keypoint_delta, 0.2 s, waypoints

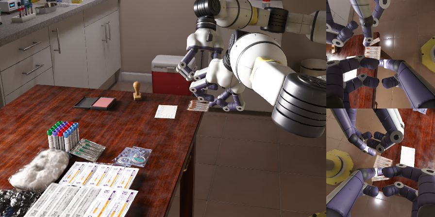R 157 588 1617, -7 87 -49, -99 -11 -6, 0, tips 0 0 235, 29 18 173, -29 18 173, -29 -18 173. L 191 616 1531, -21 81 55, 93 34 -16, 0, tips 0 0 235, 29 -18 173, -29 -17 173, -29 18 173. Camera 660, 0 39 92, 100 0 0

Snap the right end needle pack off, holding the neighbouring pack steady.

R479505479497500502497500503t499500500i500500500m500500500r500500500 L502501499500500502500500501t500500501i500500500m500500500r500500500
